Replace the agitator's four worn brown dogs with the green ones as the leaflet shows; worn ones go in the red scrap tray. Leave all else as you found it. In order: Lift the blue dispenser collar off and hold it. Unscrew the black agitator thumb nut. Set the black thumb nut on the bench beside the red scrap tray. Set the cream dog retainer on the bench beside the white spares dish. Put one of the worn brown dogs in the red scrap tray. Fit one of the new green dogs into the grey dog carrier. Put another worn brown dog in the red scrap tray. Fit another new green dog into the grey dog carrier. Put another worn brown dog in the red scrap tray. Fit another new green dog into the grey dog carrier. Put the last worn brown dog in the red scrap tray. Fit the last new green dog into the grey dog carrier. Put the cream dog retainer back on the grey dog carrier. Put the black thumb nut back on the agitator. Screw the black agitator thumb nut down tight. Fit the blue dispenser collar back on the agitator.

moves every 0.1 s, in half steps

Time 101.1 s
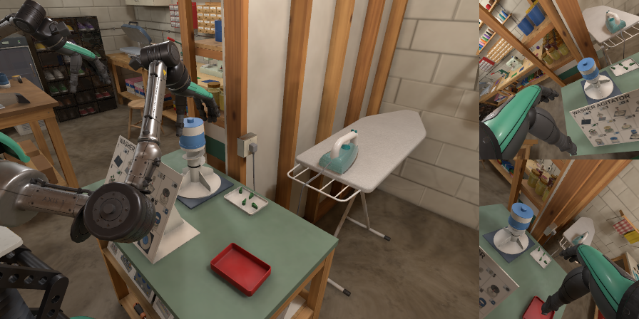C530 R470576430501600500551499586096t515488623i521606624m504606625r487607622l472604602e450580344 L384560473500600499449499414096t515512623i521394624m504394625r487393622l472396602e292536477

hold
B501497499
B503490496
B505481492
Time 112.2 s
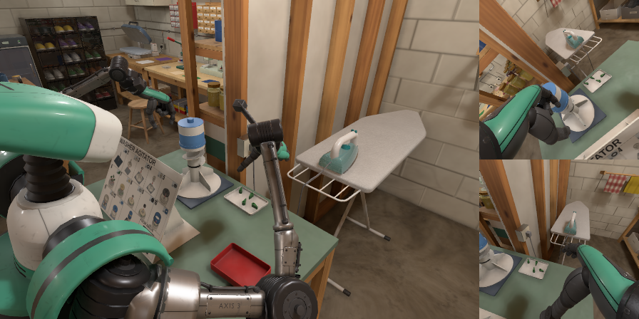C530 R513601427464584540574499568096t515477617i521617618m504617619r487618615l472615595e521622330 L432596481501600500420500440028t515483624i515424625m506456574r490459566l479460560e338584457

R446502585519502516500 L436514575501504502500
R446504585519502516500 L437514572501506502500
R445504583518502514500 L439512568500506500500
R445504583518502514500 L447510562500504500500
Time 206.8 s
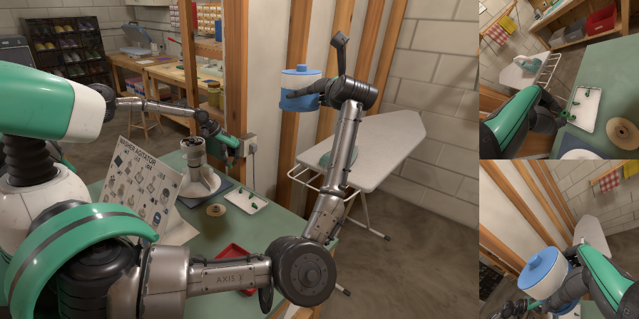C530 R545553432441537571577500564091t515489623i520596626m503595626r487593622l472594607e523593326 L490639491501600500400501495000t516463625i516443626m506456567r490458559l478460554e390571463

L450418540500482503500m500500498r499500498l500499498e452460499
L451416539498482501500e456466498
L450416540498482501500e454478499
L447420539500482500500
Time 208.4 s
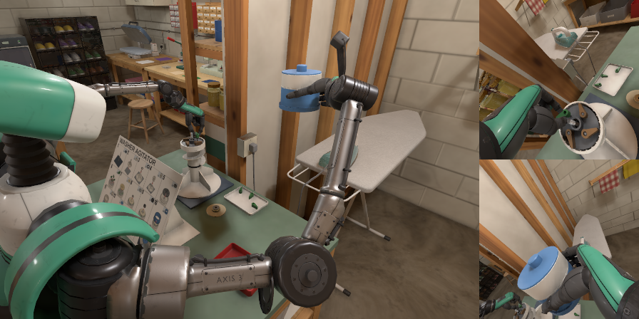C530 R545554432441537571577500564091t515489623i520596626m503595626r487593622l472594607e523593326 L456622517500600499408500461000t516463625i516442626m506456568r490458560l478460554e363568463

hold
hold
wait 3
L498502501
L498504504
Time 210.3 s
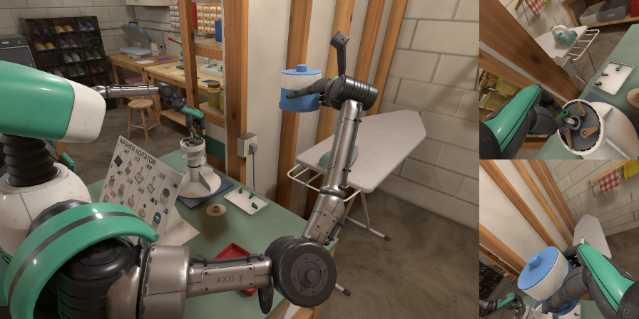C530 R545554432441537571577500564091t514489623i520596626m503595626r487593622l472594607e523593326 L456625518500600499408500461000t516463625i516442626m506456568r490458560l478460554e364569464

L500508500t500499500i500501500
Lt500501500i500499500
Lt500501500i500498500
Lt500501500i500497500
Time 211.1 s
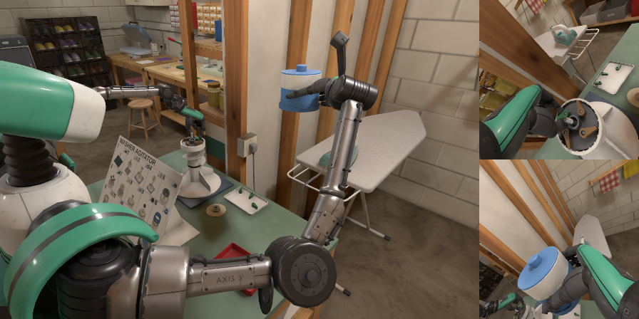C530 R544554432441537571577500564091t514489623i520596626m503595626r487593622l472594607e523593326 L456626518500600499408500461006t515469624i516440625m507456569r490458561l478460555e364569464

L500500500t500501500i499492500m500500502r500500502l500500502
Li498492501m500500502r500500502
Lm500500502r500500502l500500502
Li498493502m500500502r500500502
Lm500500502
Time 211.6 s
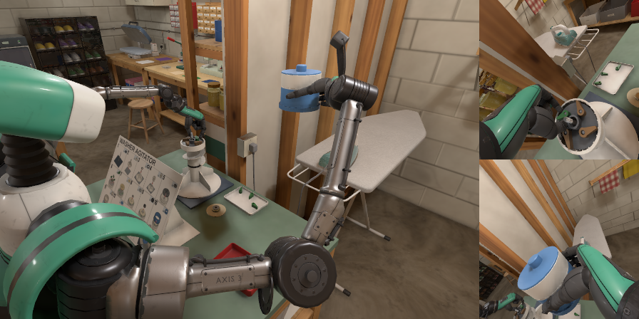C530 R544553432441537571577500564091t514489623i520596626m503595626r487593622l472594607e523593326 L455626518500600499408500461008t515470624i515437625m507456572r490458564l478460558e363569464

hold
Li499493502m500500502r500501501l501501501
L501498502
L501488502
L501478502r500501501
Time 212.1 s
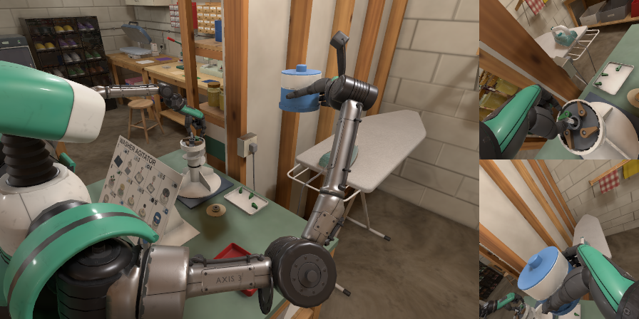C530 R545554432441537571577500564091t514489623i520596626m503595626r487593622l472594607e523593326 L456624518500600499408500461011t515470624i515432626m507456574r490459565l479461559e363569464

L500468500i499499500
L499456498i500504499
L498444497i501505499e501478494
L493442488504502502500i501505499
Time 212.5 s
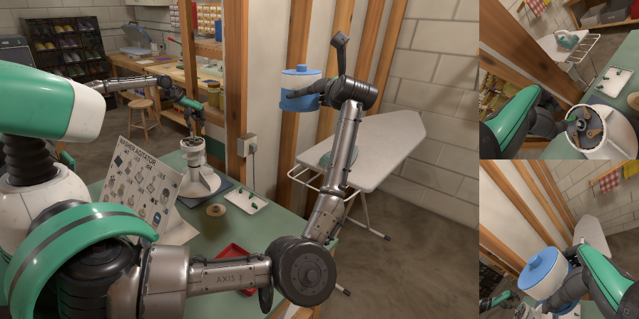C530 R545554432441537571577500564091t514489623i520596626m503595626r487593622l472594607e523593326 L455614518500600500408500461010t515470624i515435626m507456574r490460566l479461559e363566463

L479454466512512503500t500495499i501507499m500501499r500500499l500500499
L469474448519520506500t500498500i500503500m499501500r500499500l500500501
L467496442522524506500t500496499i500504499r500500499l501500500
L472514449519520506500t500501500i500499500
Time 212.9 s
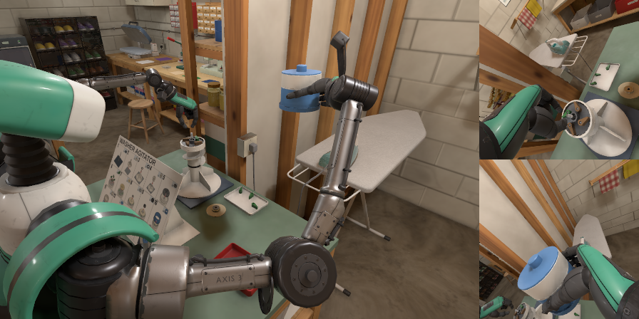C530 R544554432441537571577500564091t514489623i520596626m503595626r487593622l472594607e523593326 L450610507497599515403501475004t515467624i516440625m506457574r490460566l479461559e353565461

Rt502535504 L482524469511512504500r500500501
L493526488r500500501
L499516498498500501500
hold
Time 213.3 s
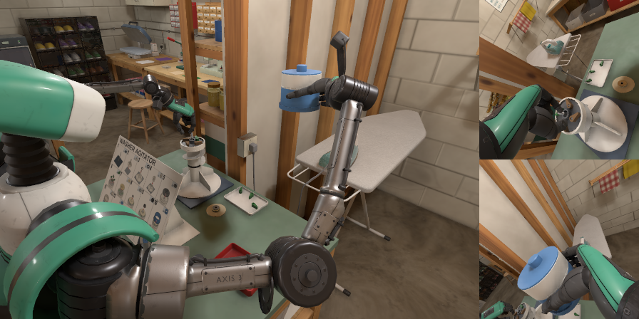C530 R545554432441537571577500564091t515489623i520596626m503595626r487593622l472594607e523593326 L448615505496598517403500478006t515468624i516439625m506457574r490460566l479461559e349567460

hold
hold
hold
hold
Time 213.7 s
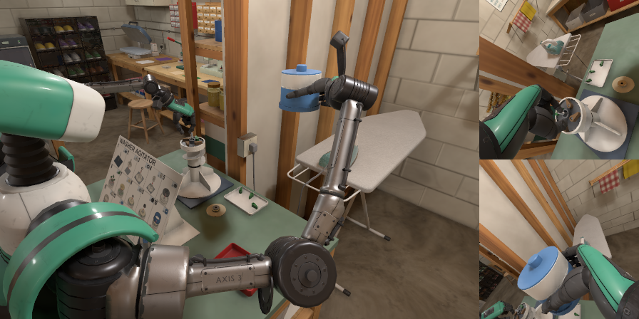C530 R544554432441537571577500564091t515489623i520596626m503595626r487593622l472594607e523593326 L448614505496598517403500478006t515468624i516439625m506457574r490460566l479461559e349567460

L502512499
L503526500
L503532500
L503532500
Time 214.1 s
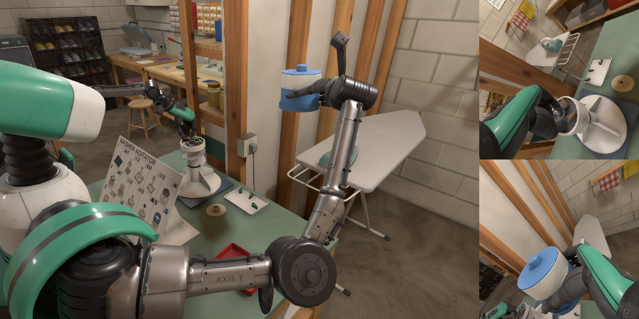C530 R545554432441537571577500564091t515489623i520596626m503595626r487593622l472594607e523593326 L449620505496598517403500478006t515468624i516439625m506457574r490460566l479461559e349568460

L502530499
L500526500
L500522500
L499518498
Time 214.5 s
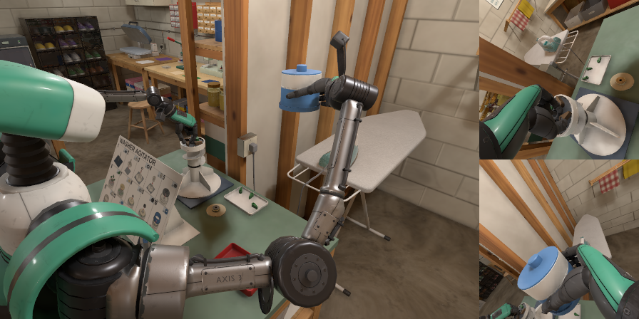C530 R545554432441537571577500564091t515489623i520596626m503595626r487593622l472594607e523593326 L449625505496598517403500477006t515469624i516439625m506457574r490460566l479461559e350570461

L499510498
L500504500
Lt500500501
Lt500501501i500503501
Lt500501500
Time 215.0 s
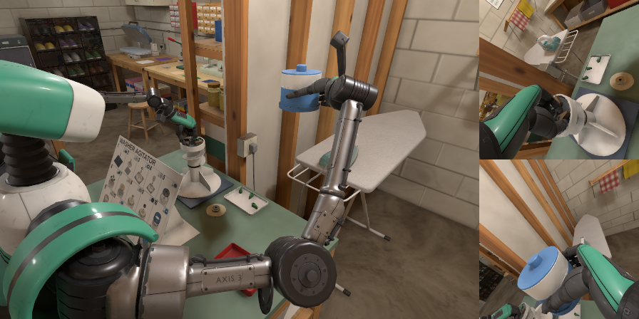C530 R544554432441537571577500564091t515489623i520596626m503595626r487593622l472594607e523593326 L449626505496598517403500477006t515469625i516439625m506457574r490460566l479461559e350570461

Li500504500
Li501507500
hold
Li501506499
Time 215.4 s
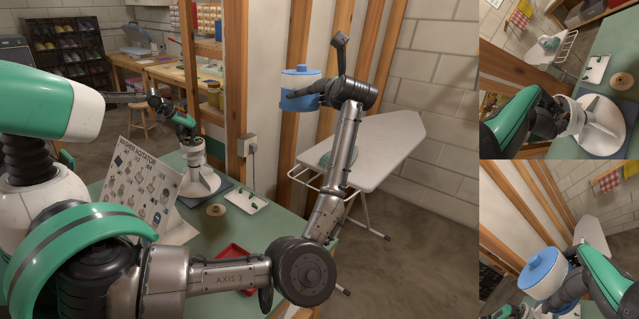C530 R545554432441537571577500564091t515489623i520596626m503595626r487593622l472594607e523593326 L449626505496598517403500478004t515470624i516445627m506457574r490460566l479461559e350570461

Lt500496500r500500499
Lt501494499i501504498m501500497r500500497l500500498
Li500502499
Lt501494499i500504499m500500497r500500497l500500497
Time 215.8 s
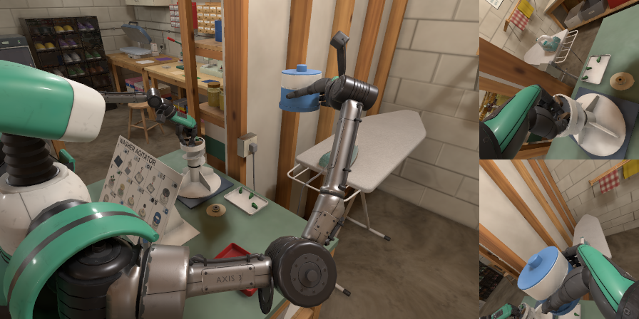C530 R545554432441537571577500564091t515489623i520596626m503595626r487593622l472594607e523593326 L449626505496598517403500477002t515468624i517446626m507457572r490460564l479461557e350570461

Lm500500497r500500497
Li501506498r500499498l500499498
hold
L498494501
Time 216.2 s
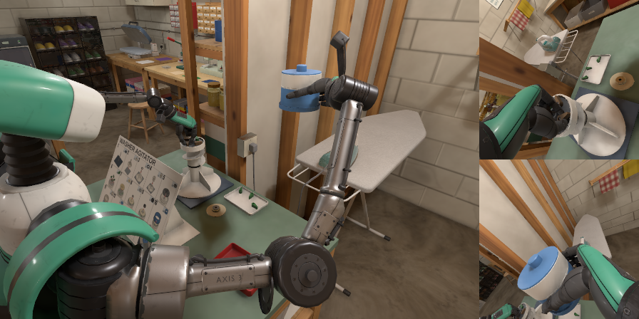C530 R545554432441537571577500564091t515489623i520596626m503595626r487593622l472594607e523593326 L449626505496598517403500478002t515468625i516446626m506457569r490459562l479460555e350570461

L497482500t501494498m500499499r500499499l500500499
L499470498i501505499
L499460498t501495499m500500499
L502450499
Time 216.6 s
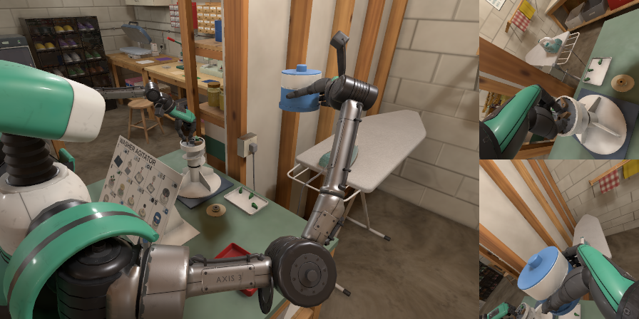C530 R545554432441537571577500564091t515489623i520596626m503595626r487593622l472594607e523593326 L449620505496598517403500478002t515468624i517445626m506456568r490458561l478460554e349570461

L502440496
L513452480500496500500
L529482456497486500500
L545510434496478498500e524474499
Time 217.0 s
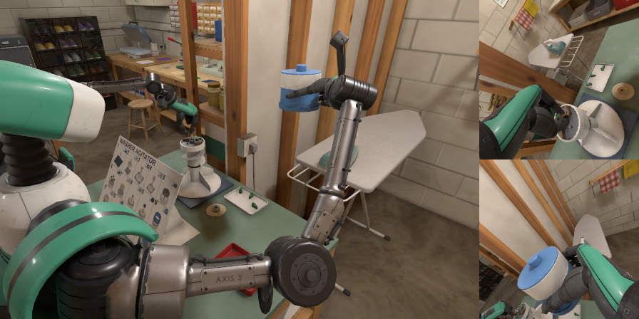C530 R544554432441537571577500564091t515489623i520596626m503595626r487593622l472594607e523593326 L453613499496599515404500471001t515467624i517447626m506456568r490458561l478460554e351567460

L556528421498474497500t501494498i500505498
L558534417498474497500
L558536414496474498500t501493498i500506498
L557536415496474498500i501507498m500500499r500500499e570472500
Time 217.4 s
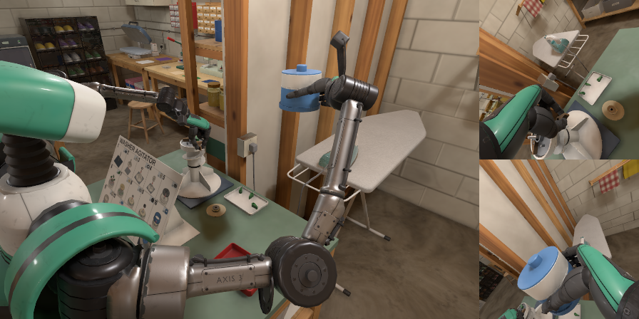C530 R545554432441537571577500564091t515489623i520596626m503595626r487593622l472594607e523593326 L466620480494599512412500453000t515467624i516446626m506456568r490458561l478460554e361561461

L557536415496474495500t501493499i501508498e578474497
L558536417496472495500t501492498i501509497m500499498r500500498l500499499e585478494
L558536414496472498500m500499498r500499498l500499498e594484489
L555536414496474498500i501508497e597488483
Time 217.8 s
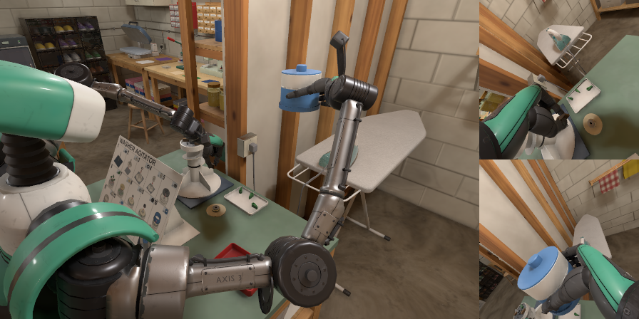C530 R545554432441537571577500564091t515489623i520596626m503595626r487593622l472594607e523593326 L479628462494599508423500436000t515467624i516447626m506455566r490458559l478459553e380556460

L553538413496474495500m500500499
L547542413496472495500
L539546411496472495500
L530550410496472495500e590512463
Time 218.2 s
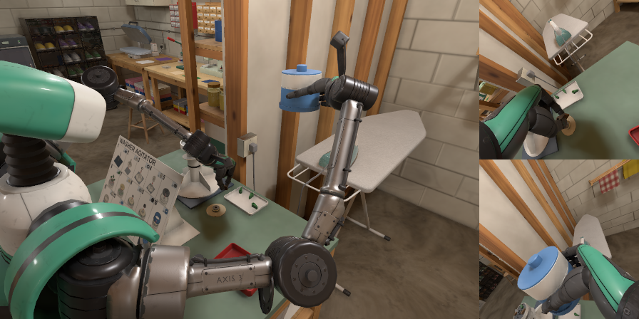C530 R545554432441537571577500564091t515489623i520596626m503595626r487593622l472594607e523593326 L489638443495600504438501422000t515466624i516447626m506456565r490458558l478459552e401557455

L522552409496472495500e588518457
L513556408498474497500e578538464
L506560408498474497500e572558469
L501558412498474494500
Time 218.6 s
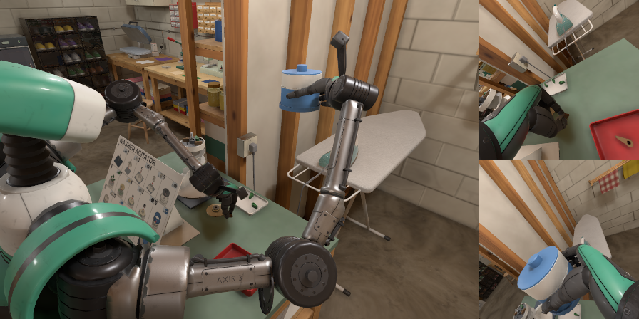C530 R545554432441537571577500564091t515489623i520596626m503595626r487593622l472594607e523593326 L492649425497600502453500412000t515466624i516447626m506456565r490458558l478459552e418565447

Rt500535504m501488500 L500558413498474494500
L499556421498476497500
L499552436498482497500e541556465
L501546457499488498500e522566483
